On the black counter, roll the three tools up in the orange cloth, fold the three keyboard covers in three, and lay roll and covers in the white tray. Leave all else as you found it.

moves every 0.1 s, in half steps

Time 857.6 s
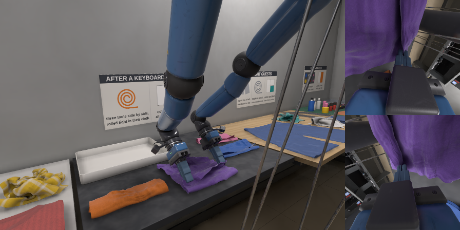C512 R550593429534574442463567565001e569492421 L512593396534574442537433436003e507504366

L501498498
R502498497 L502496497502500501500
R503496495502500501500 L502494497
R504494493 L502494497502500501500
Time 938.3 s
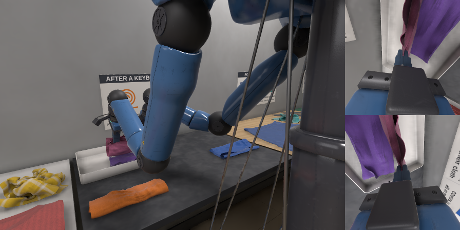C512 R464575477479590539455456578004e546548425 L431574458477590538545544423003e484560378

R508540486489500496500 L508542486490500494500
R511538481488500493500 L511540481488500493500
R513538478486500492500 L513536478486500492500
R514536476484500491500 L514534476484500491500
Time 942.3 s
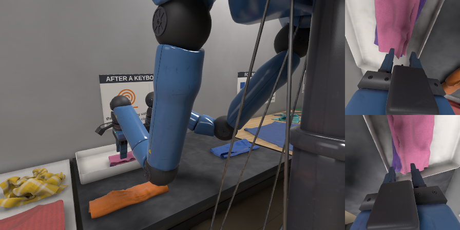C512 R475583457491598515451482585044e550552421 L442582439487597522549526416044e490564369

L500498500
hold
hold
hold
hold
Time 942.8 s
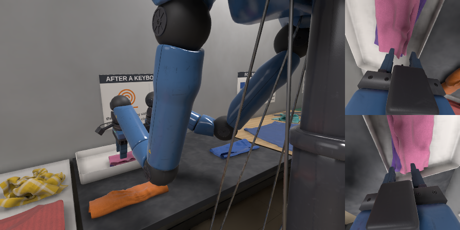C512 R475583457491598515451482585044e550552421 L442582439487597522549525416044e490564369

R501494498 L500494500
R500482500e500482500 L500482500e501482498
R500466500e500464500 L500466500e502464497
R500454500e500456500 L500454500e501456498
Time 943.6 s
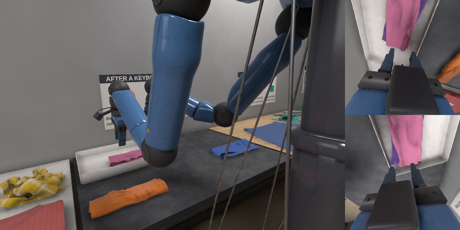C512 R475568457491598515451482585044e550538421 L442568439487597522549526416044e490550369

hold
hold
hold
R500498500
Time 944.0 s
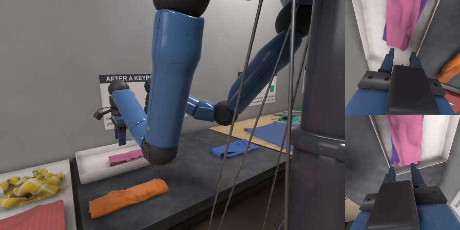C512 R475568457491598515451482586044e550537421 L442568439487597522549525416044e490549369

hold
B499497500
B494490500
L503498499 B488479500
B482469500
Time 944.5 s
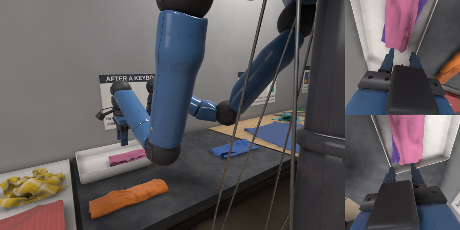C512 R479568458492599515451483586044e555537421 L446568439488597522549525416044e495549369

L512492500501500503500 B479462500
B477459500
B478459500
B480464500
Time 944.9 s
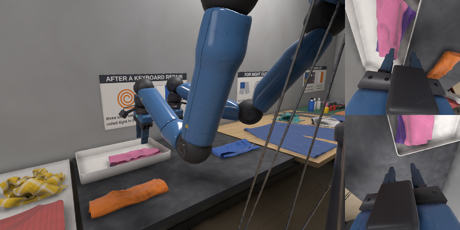C512 R501567458491598515451482586044e576537422 L468567440486597522548526416044e516549369

B485472500
B490482500
R494502499
hold
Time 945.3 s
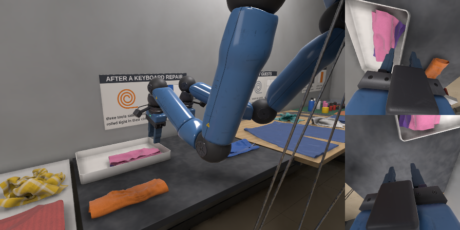C512 R512567458491598515451482586044e586537422 L478567440486597522548526416044e526549370

hold
hold
hold
hold
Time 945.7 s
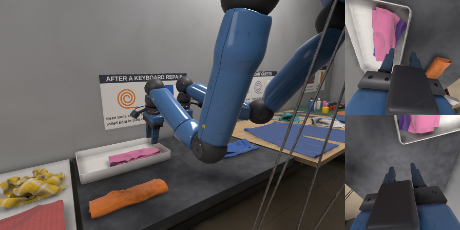C512 R509568458492598515451483585044e585537422 L476568440487597522549526416044e525549370

hold
hold
hold
hold
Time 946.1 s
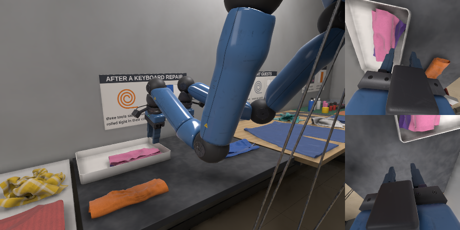C512 R510568458491598515451482586044e585537422 L477567440487597522548526416044e525549370

R511502502500500500508 L511502502500500500508
R526502506 L525502505
R547504511 L545504510498500499500
R565508515 L561508515
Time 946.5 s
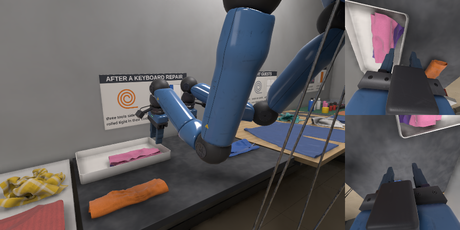C512 R515568460491598515451482585052e589539422 L482568441487597522549525416044e527549369

R581514519 L575512518498500499500
R589514522 L586514520497500498500
R594514522 L590514520
R594514522 L590514520498500496500
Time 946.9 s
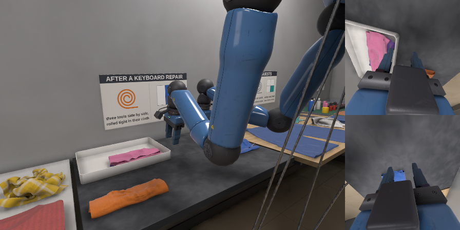C512 R535572464491598515451482586052e604546420 L500571446488597520549523416052e533550367

R594514522502500501500 L588516519
R594514522 L588516519497502498500
R594516522 L588514519497502498500
R594516522501500498500 L587514521
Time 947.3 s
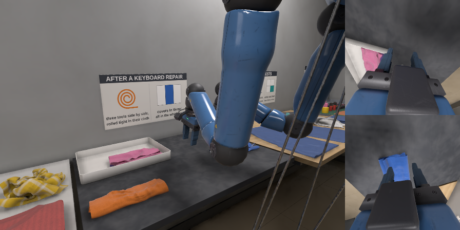C512 R553574469490598516451481585052e618551415 L518574449489598518549521415052e538551368

R594514522 L589516522498500496500
R594514522 L590514520
R594518522 L588516519498500496500
R593520519499500497500 L588520519496500495500
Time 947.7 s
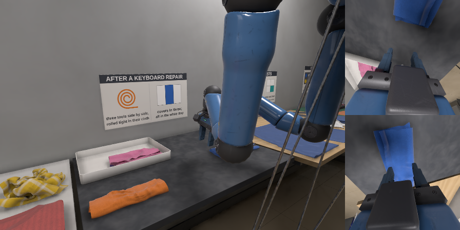C512 R577578474490598516451481585052e629553408 L540579454491598516549518415052e542550371

R592526517496500495500 L589524515493500496500
R589530515491500495500 L588530512493500496500
R580530510491500495500 L579530511494500494500
R568528507492500493500 L565528508494502494500
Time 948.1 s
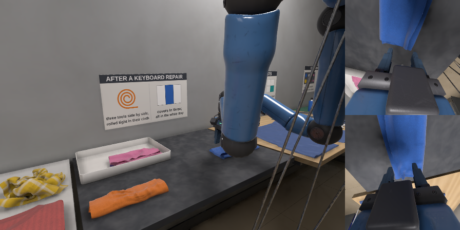C512 R596585477493599511450487586052e633553403 L559585457493599510550512414052e547548376

R549522503494500494500 L546520504494502494500
R529512503 L530512501
R513504501499500497500 L513504501
L504500500500500500500
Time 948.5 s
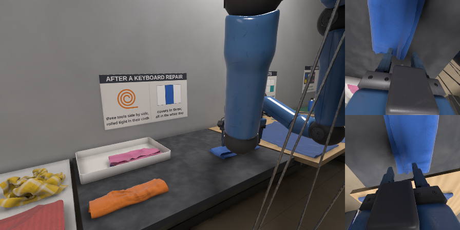C512 R604588478495600508450491586052e634553402 L567588458496600508549509414052e549547378

L500500500
hold
hold
R497504501498502499500 L500504500498500499500
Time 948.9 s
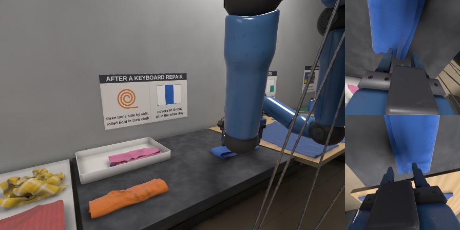C512 R604588478496600508450491586052e634553402 L567588458496600507550509414052e549547378

R494510499 L501510503
R492516498497502498500 L503516506497502498500
R490520497497504498500 L506518506495504497500
R489520498497504498500 L504520505497504498500
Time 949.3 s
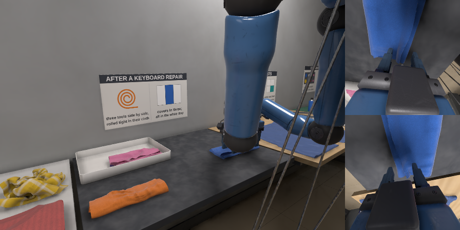C512 R602592477498600505452494588052e633553403 L568592459497600504548505412052e549547380

R492520498497502498500 L504520505497504498500
R495520497 L502518504
R498518499 L502518501
R500518500499502502500 L501518498
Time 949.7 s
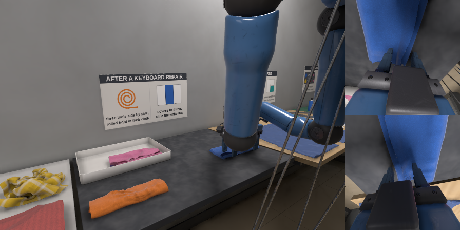C512 R601596477498600504453496588052e633553403 L568597460498600503547504412052e549546381

R501516498 L499518497
R501514498500500500500 L500514500
R500510500 L500510500
hold
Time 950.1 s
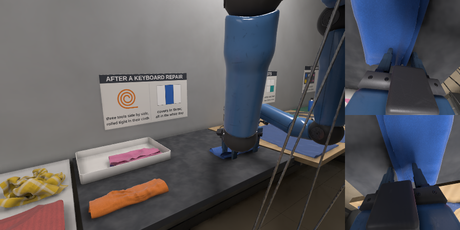C512 R601599477498600504453496588051e634553403 L568599460498600503547504412052e549546381

L500502500
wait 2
R499500502500500500497 L499502502500500500497
R498500503500500500495 L499502502500500500495
R497500505 L498502503
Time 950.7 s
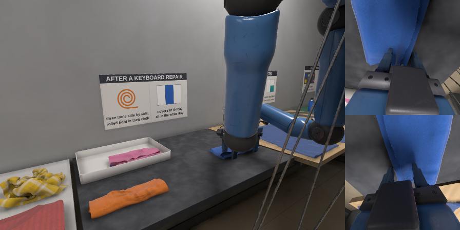C512 R601599477498600504453496588046e633553403 L568599460498600504547504412052e549546381

R497502505498500499495 L496502507
R497500505 L496502507498500499495
R497500505500500500495 L497502505
R497502505 L498502503500500500495
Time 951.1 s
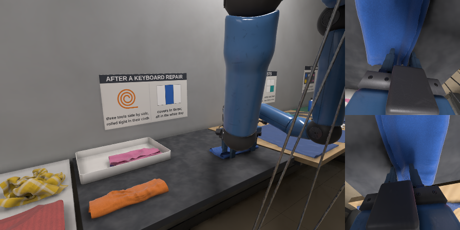C512 R600599479498600503453496588036e633553404 L567599461498600503547504412042e549546382

R497500505500500500495 L497502505
R497500505 L497502505500500500495
R497500505500500500495 L497500505
R497500505 L497500505498500499495
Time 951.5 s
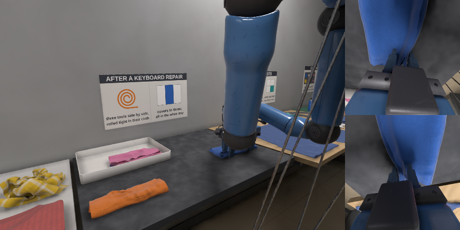C512 R600599479498600504453496588026e632553405 L567599462498600504547504412032e549546383

R497500505500500500495 L497502505
R497500505 L497502505500500500495
R497500505500500500495 L497500505
R497500505 L497500505500500500495
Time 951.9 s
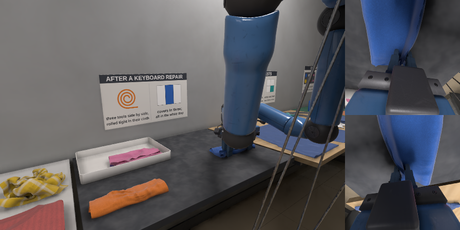C512 R599599481498600504453496588017e632553406 L566599463498600503547504412022e549545384

R499500506500500500495 L497502505
L497500505500500500495
R498500503500500500497
L498502499500500500497
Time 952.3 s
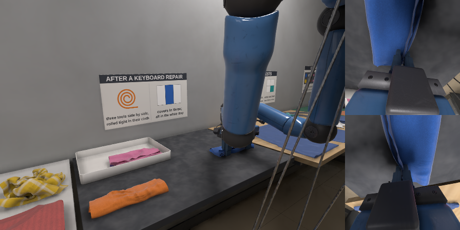C512 R599599481498600504453496588008e632553407 L566599464498600503547504412012e549545385

R500500500500500500497
L500500500500500500497
hold
hold
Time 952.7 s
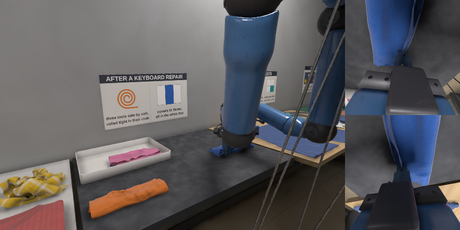C512 R599599482498600504453496588004e632553407 L566599464498600504547504412005e549545384

R500500500500500500497
L499500502500500500497
R498492503502500501500 L498494503502500501500
R496480507505498503505 L495484504505498503500
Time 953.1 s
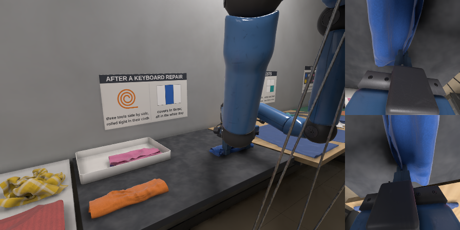C512 R598598482498600504453495588003e632553407 L566598465498600504547505412004e549545385

R490464513510496506500 L492466507510496506500
R484448519514496508500 L486448513516496509500
R477436524520498509500 L479436520519496511505
R470430529522498510500 L473430526521498512500
